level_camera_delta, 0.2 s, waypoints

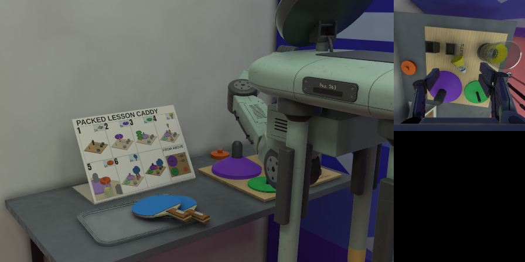R 345 418 1781, 3 99 12, 66 7 -75, 84. Base. Camera 643, 0 26 97, 100 0 0

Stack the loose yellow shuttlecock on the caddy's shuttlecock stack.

R493538509493474500500 B500500500
